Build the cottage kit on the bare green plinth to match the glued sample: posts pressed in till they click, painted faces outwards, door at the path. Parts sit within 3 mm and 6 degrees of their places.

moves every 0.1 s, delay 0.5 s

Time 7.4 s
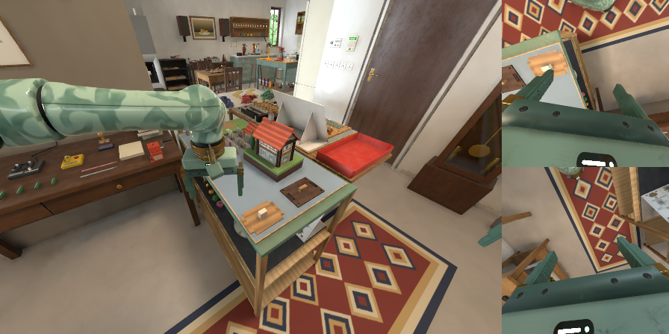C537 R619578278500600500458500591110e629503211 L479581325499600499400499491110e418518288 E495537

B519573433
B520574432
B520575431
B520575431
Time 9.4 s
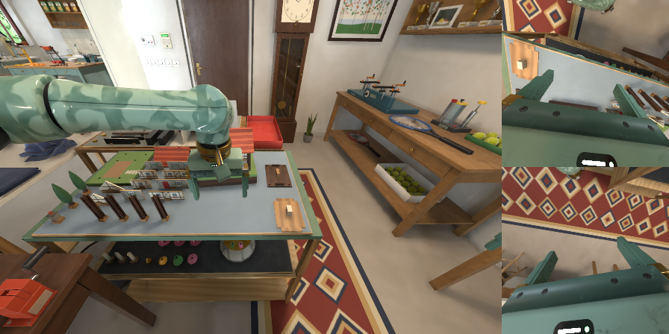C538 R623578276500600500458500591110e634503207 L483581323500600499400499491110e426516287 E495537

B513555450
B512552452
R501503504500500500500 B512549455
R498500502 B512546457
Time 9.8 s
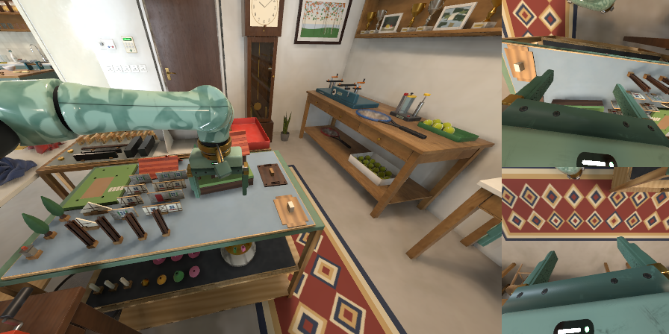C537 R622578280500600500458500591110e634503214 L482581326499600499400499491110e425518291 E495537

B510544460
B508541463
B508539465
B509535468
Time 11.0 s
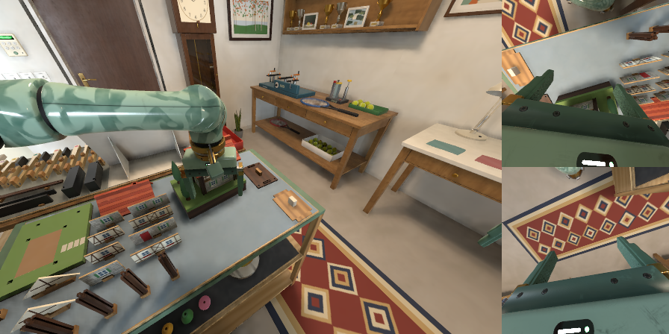C537 R619578278500600500458500591110e627502209 L479581325500600499400499491110e417517290 E495537

hold
hold
hold
hold
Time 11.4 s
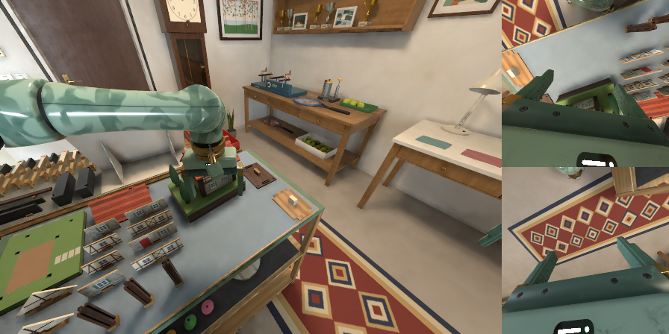C537 R619578278500600500458500591110e626502209 L479581325500600499400499491110e417517290 E495537

hold
hold
E513501
E540504
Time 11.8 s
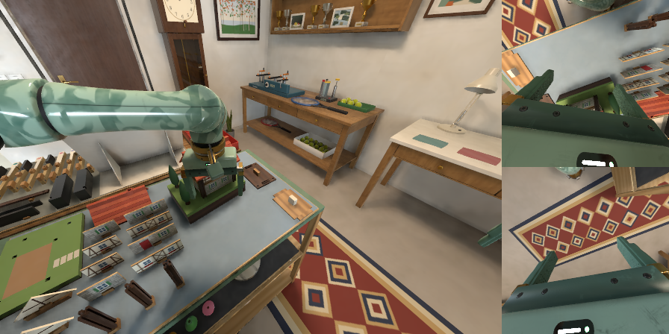C537 R619578278500600500458500591110e625502208 L479581325499600499400499491110e416517290 E495537

E575508
E605511
E621513
E622513
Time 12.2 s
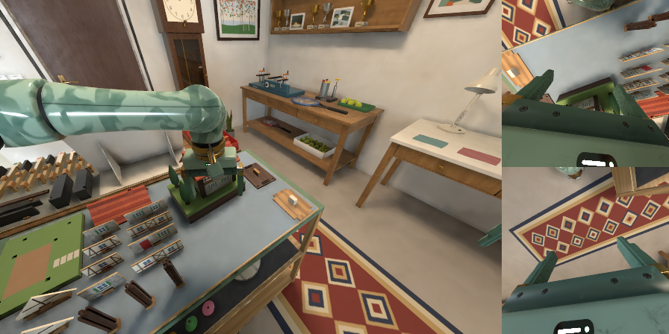C537 R619578278500600500458500591110e625502208 L479581325499600499400499491110e416517290 E495537

E604511
E572507
hold
hold
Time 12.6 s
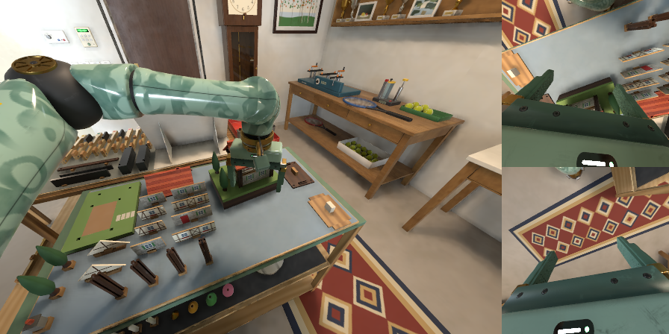C539 R628577239500600500489500599110e613501171 L511580327499600499403499522110e440516314 E513539

hold
hold
hold
hold
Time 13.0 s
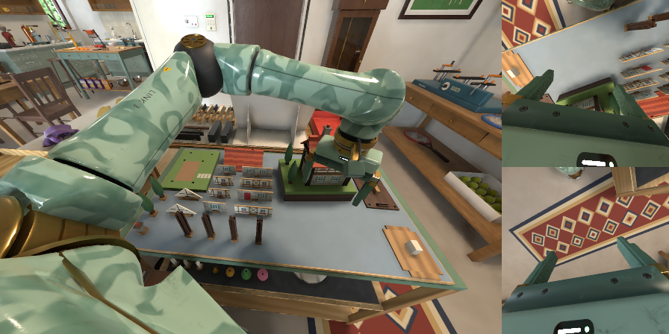C542 R622576186500600500531500595110e580500130 L551579315499600500420499560110e481515332 E537542

L499499500
L498495500
L495491501500499500497
L485493505501498499500
L474498509502496498494
L462502512502494498500
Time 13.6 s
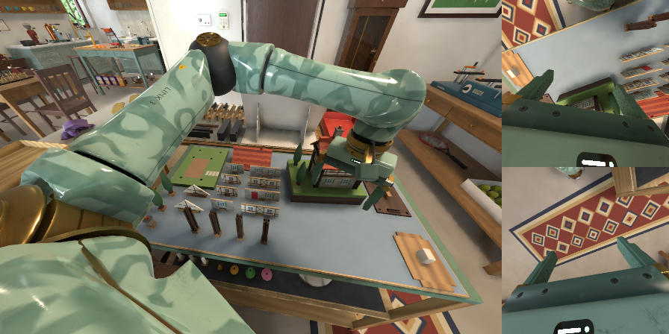C542 R620576182500600500534500594110e576500128 L553579314499600500422499563110e485515333 E539542

L454504515503493498495
L451504516503493498500
L450504516503493499495
L449505516503492499500
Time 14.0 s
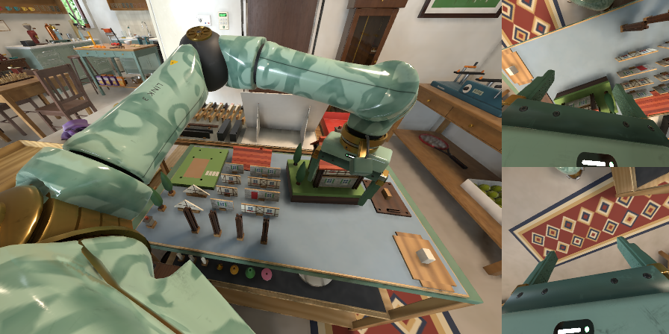C542 R620576182500600500534500594110e576500128 L549577315500600501421500561102e481513334 E539542

L449505517503492499496
L450505517503492499500
L450505517504492499495
L449504517504492499500
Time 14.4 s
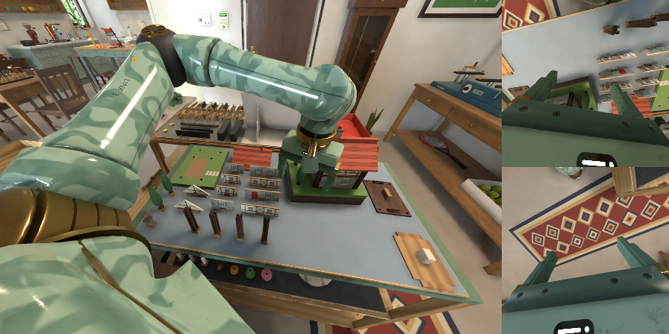C542 R620576182500600500534500594110e576500128 L530578321504600505415500553092e462513339 E539542

L448504517504493500496
L449505517504493500500
L449505517504492500495
L449505517504492500500
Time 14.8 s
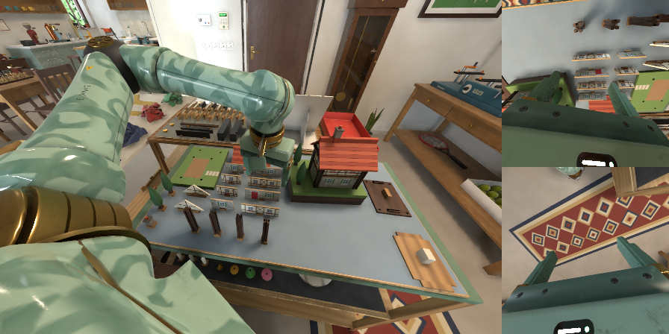C542 R620576182500600500534500594110e577500128 L508580328506599510410501543083e438517339 E539542

L448505517504492500495
L448505517504492500500
L448504517504492500496
L448504517504492501500e473535459
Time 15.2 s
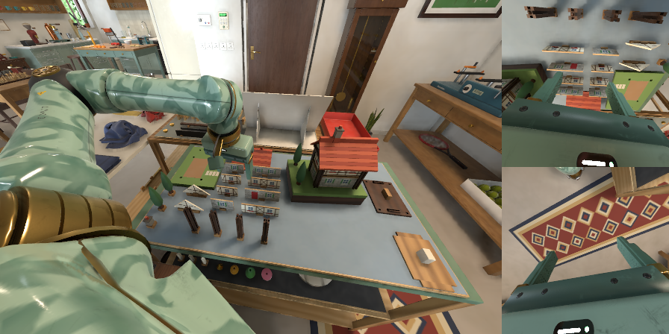C542 R620576182500600500534500594110e577500128 L487582335506598517405501533074e414526331 E539542

L448505517504492501495e479534459
L447505517504492501500e483531459
L447505517504492501496e489527463
L448505517504492501500e494525468
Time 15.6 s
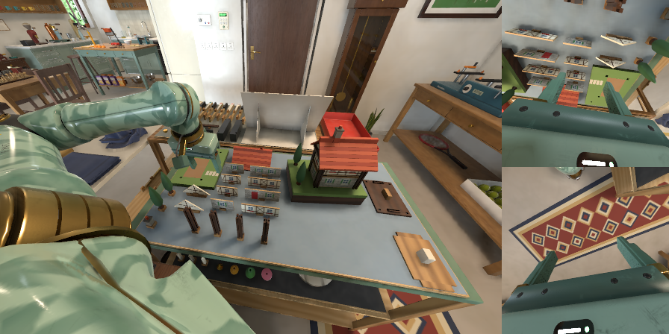C542 R620576182500600500534500594110e577500128 L465584342506597523402501522065e394542316 E539542

L451506516504493500500e498523472
L460512513503494501500e501524477
L471518509502495501500e504523483
L484518505e504517489
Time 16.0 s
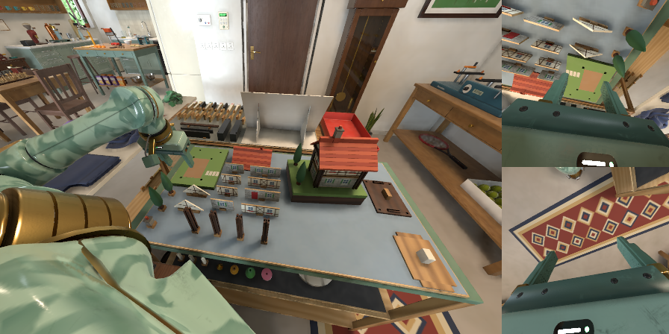C542 R620576182500600500534500594110e577500128 L443586349504596529401501511056e385556298 E539542

L494515502501499501503e504513493
L498508501
L499502500500500500494
hold
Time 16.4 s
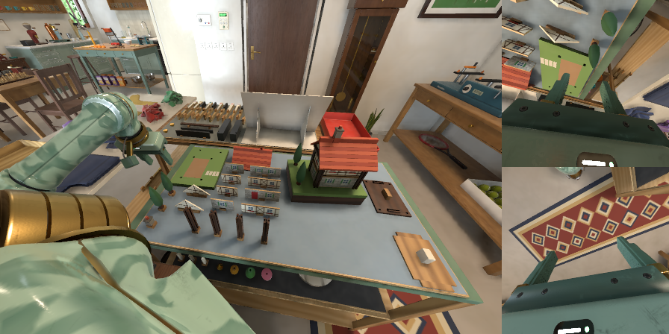C542 R620576182500600500534500594110e577500128 L425591355501594533400501501057e384568286 E539542

hold
hold
hold
L501505500
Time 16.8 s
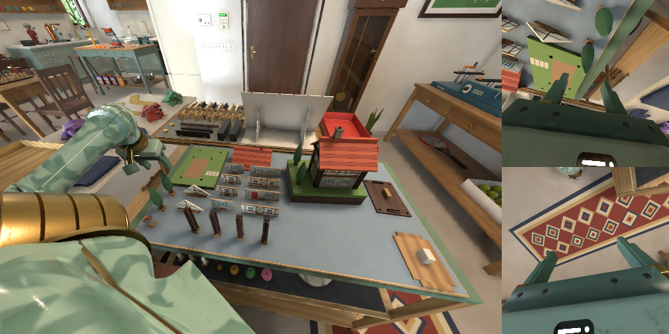C542 R620576182500600500534500594110e577500128 L422596356500594534400500500060e385573282 E539542

L502512500
L501520499500501500503e506514493
L501526499500501500496e505514490
L501528499e501507489
L500528499e499501490
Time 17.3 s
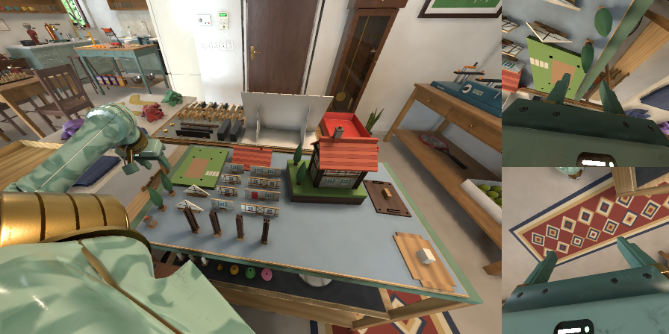C542 R620576182500600500534500594110e577500128 L422596356500594534400500500054e385573282 E539542

L500527500500500500497e498499492
L500526500500500500496e497498493
L500521500e498498496
L500515499501500500500e498497496
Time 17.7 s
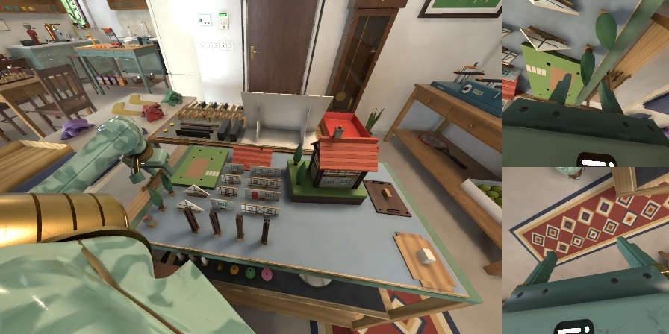C542 R620576182500600500534500594110e577500128 L423605356500594534400500501050e387577280 E539542

L500507499e499499497
Le500500499
hold
hold
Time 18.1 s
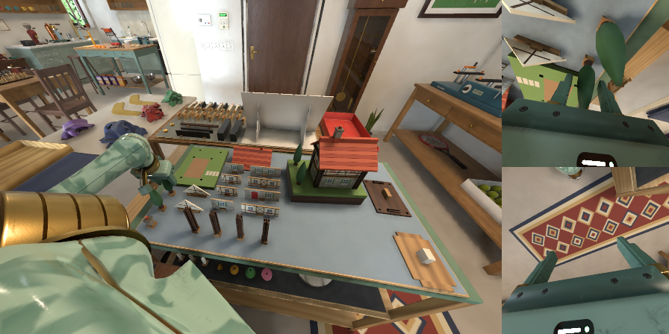C542 R620576182500600500534500594110e577500128 L423617356500594534400500501046e386577276 E539542

L499500500500500500460
L499500500500500500460
L500500500500500500468
hold
L500497500
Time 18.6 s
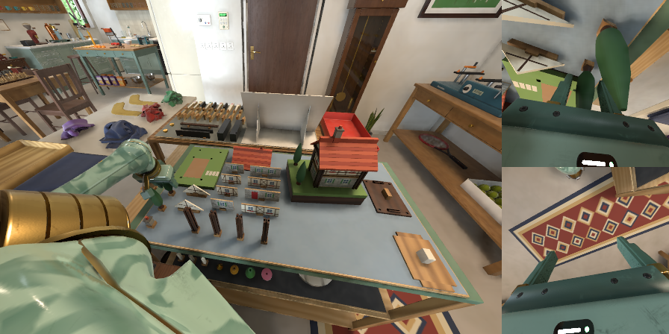C542 R620576182500600500534500594110e576500128 L423620356500594534400500500046e385576275 E539542

L500493500
L500488500e493485504
L500482500e491480505
L500481500e494485505
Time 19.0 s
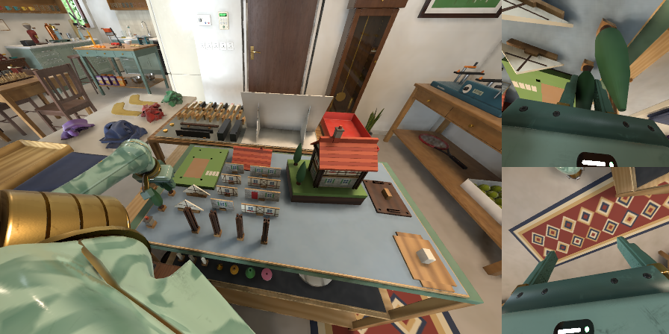C542 R620576182500600500534500594110e576500128 L423620356500594534400500500028e386576275 E539542

L500485500e497492503
L500491500
hold
hold
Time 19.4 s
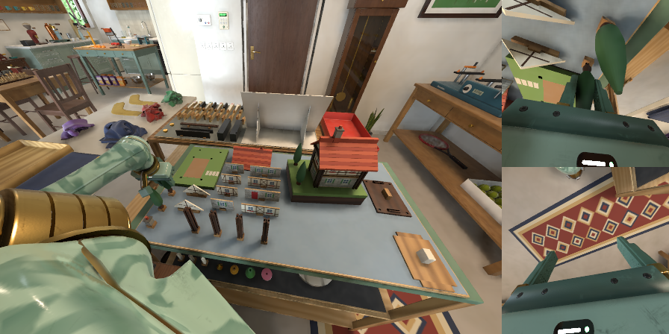C542 R620576182500600500534500594110e576500128 L423616356500594534400500501028e384573276 E539542

hold
L500495501
L501491505
L503492515
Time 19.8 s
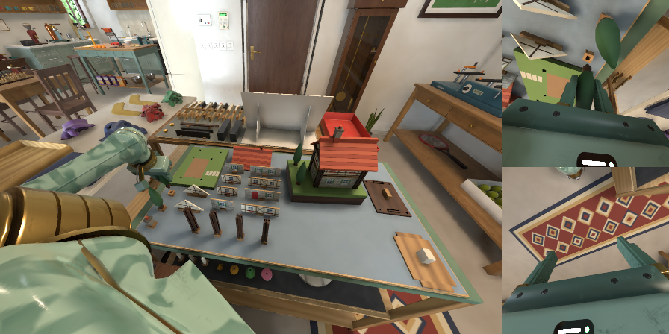C542 R620576182500600500534500594110e577500128 L423611356500594534400500500028e382569278 E539542

L505497526e504493527
L507500537500499500500e508492536
L509501545e510487541
L510500549e511476544
L510500550e513463546
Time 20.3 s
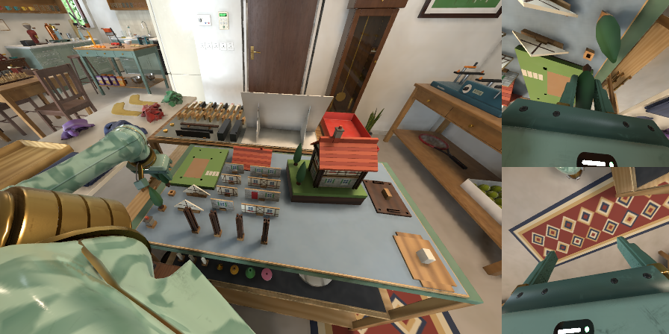C542 R620576182500600500534500594110e577500128 L423609357500594534400500500028e382568279 E539542

L510500551e517456545
L510501551e523457544
L510501551502499500500
L510501550
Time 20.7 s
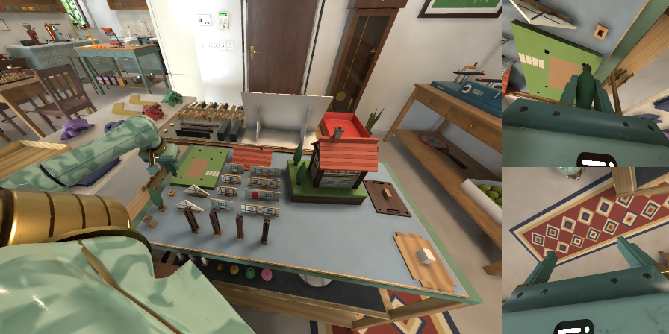C542 R620576182500600500534500594110e577500128 L426609371500594533400500500028e385563294 E539542

Re500500500 L511501550e541486537
L510502548
L509505540
L507503532501499499500
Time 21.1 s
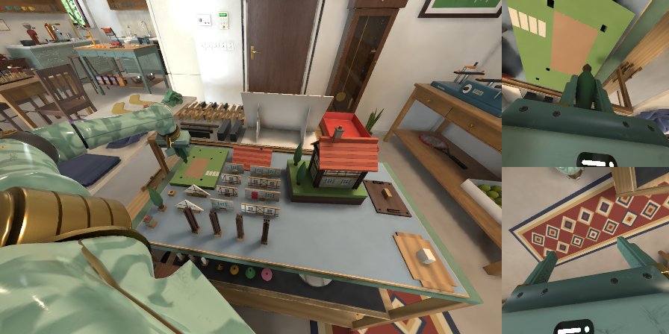C542 R620576182500600500534500594110e577500128 L430610393499594533400500499028e393546314 E539542

L503506519
L501508509501500500500
L499506503
hold
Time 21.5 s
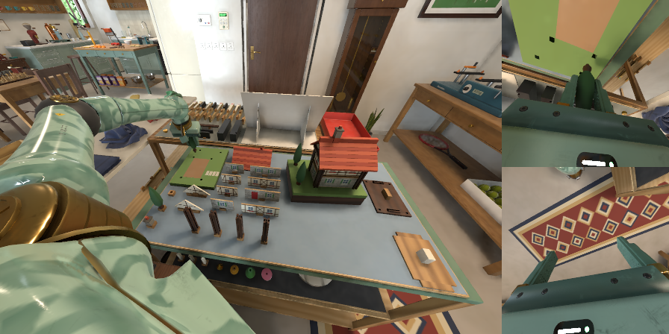C542 R620576182500600500534500594110e577500128 L434611414499594534400499498028e411538331 E539542

hold
hold
L499501500
L497503500
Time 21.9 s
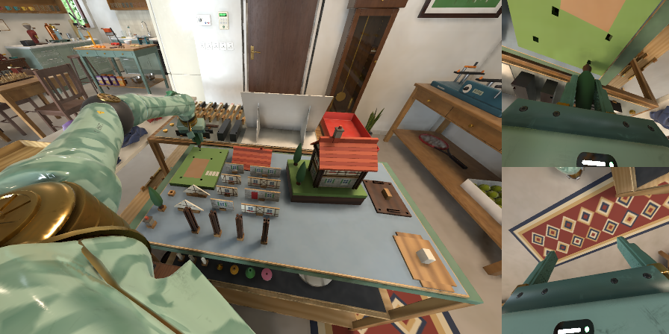C542 R620576182500600500534500594110e576500128 L436613424499594534400500498028e422541337 E539542

L498505500
L498505500
L499505500
L500506500
L500506500
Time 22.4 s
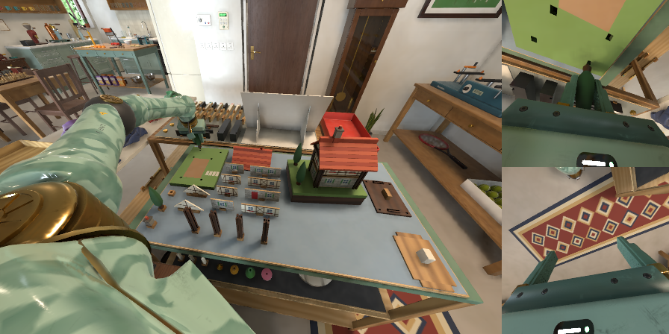C542 R620576182500600500534500594110e577500128 L436614424499594535400500498028e422541337 E539542

L500505500
L500505499
L500504499
hold
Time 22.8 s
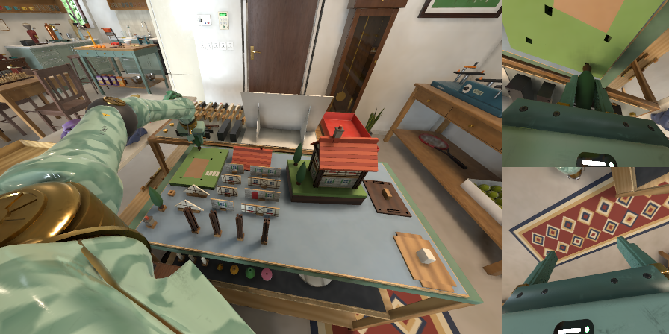C542 R620576182500600500534500594110e577500128 L435617424499594535400500498028e423542337 E539542

hold
hold
L500502500500500500514
hold
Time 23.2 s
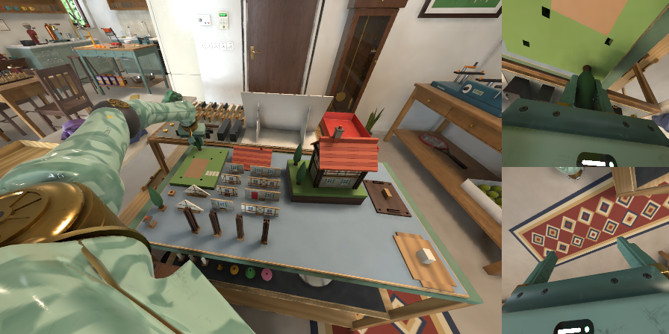C542 R620576182500600500534500594110e577500128 L435619424499594535400500498028e424543338 E539542

L499501500
hold
L500496499
L500491499
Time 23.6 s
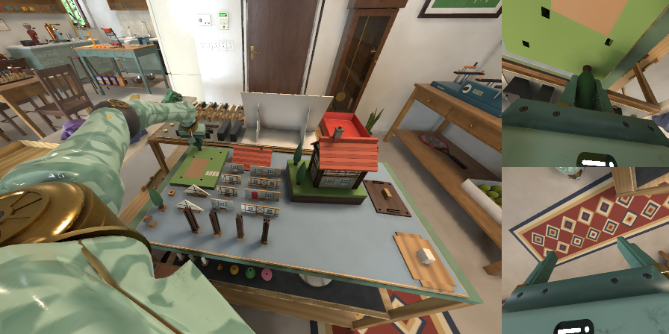C542 R620576182500600500534500594110e577500128 L435619424499594535400500498030e424544338 E539542

L500481500
L500469500
L500463499
L499465498500502500500e491485496
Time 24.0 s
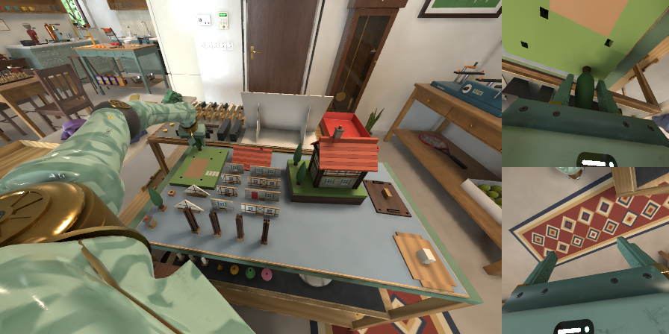C542 R620576182500600500534500594110e577500128 L435620424499594535400500498042e424544338 E539542

L499474493499508500500
L499486485499516500500
L497494478500524500504
L497497472500530500500
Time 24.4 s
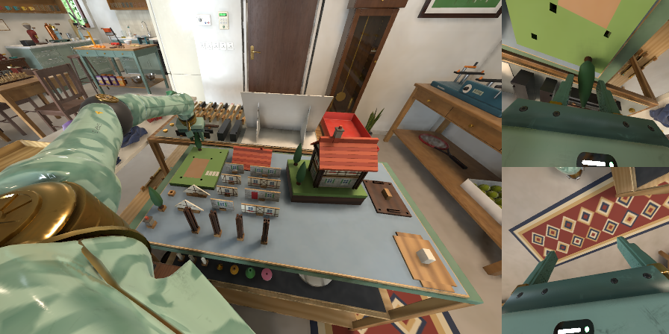C542 R620576182500600500534500594110e577500128 L435610424499594535400500498042e421540336 E539542

L497498469500532500500
L497498468500533500500
L497498468500534500500
L496498467499534500500
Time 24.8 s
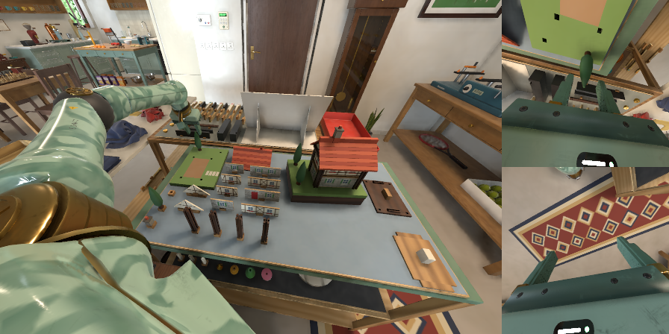C542 R620576182500600500534500594110e576500128 L435601420505594534401500515042e414536333 E539542

L496498467499534500500
L496498467499534500500
L496498467499534500504
L495499466499534500500e491507487
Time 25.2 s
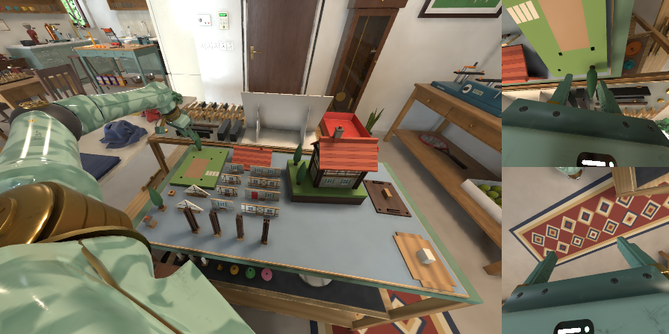C542 R620576182500600500534500594110e577500128 L434599407520594529419499558046e401539323 E539542

L495499466500534500500e491508487
L495498467500534500500e493507490
L494498466499534500500e494505491
L494498466499534501500e495506492
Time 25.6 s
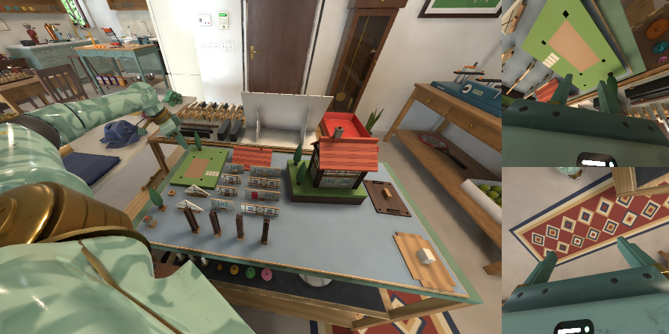C542 R620576182500600500534500594110e577500128 L432598393531594515457499590049e394542316 E539542

L493498466499534501500
L493498467499534500500
L493498467499534500504
L492498467499534500500
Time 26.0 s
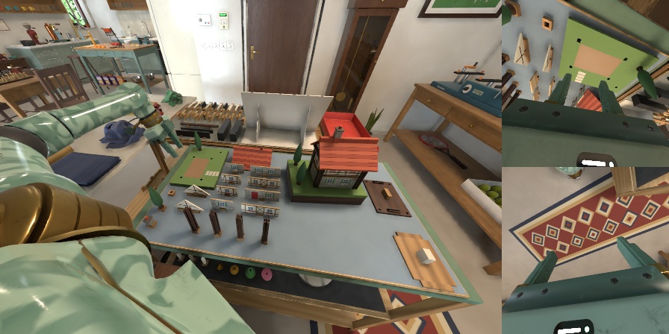C542 R620576182500600500534500594110e577500128 L430598378535594499506499600050e390545310 E539542

L492498467499534501500
L492498467499534501500e495503490
L492498468499534500500e495506489
L491498468499534500500e493499487
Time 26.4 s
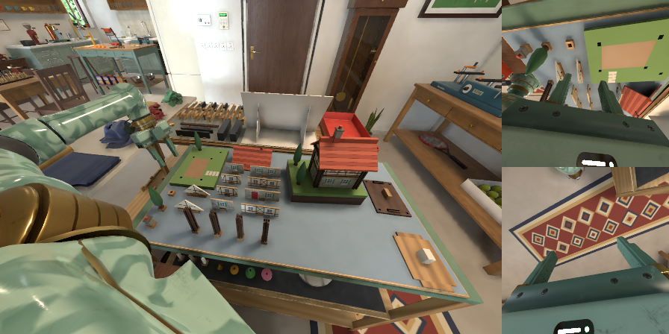C542 R620576182500600500534500594110e577500128 L427597364529594483553499585050e387547306 E539542

L492499471499531501500e493492488
L493500474499528501500e493490489
Re500499500 L494503481499521500500e495491491
L497507490499511500500e498496496
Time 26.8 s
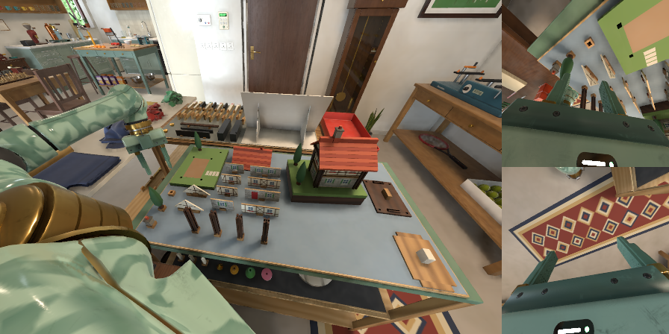C542 R620576182500600500534500594110e577500128 L424596350517594471587500549054e385548301 E539542

L499507496499505500500e499498498
L500504499
L500501499500500500500
hold
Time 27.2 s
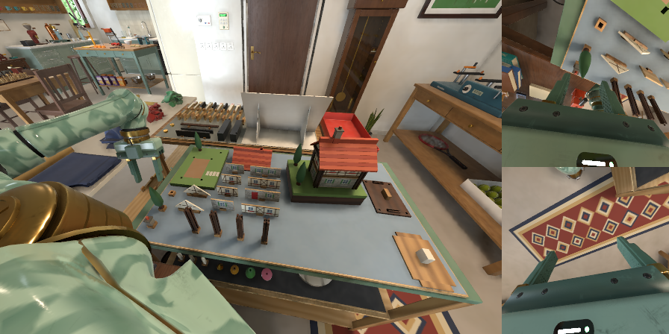C542 R620577182500600500534500594110e577501128 L421596339502594467600500507054e382547296 E539542

hold
L500504498
L500509497500499500503
L499517497
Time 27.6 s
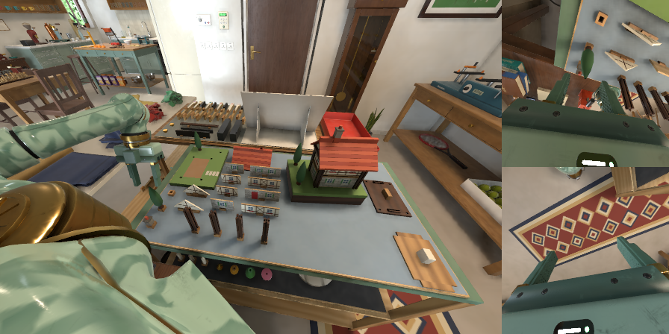C542 R620576182500600500534500594110e576500128 L420598337500594466600500499054e381545294 E539542

L499523498500500500492
L500526499
L500526499500500500491e502511500
L500526500
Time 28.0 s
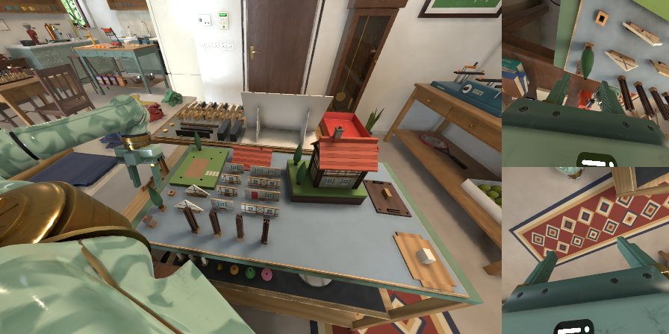C542 R620576182500600500534500594110e576500128 L420599336500594466600500500056e381545294 E539542

L500525500
L500519500
L500513500
L500506500
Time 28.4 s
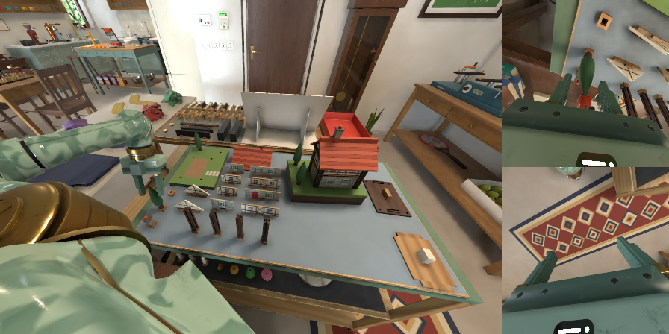C542 R620576182500600500534500594110e576500128 L420609335500594465600500500047e381548294 E539542

L500502500501500500503
hold
L500499499500500500496
hold
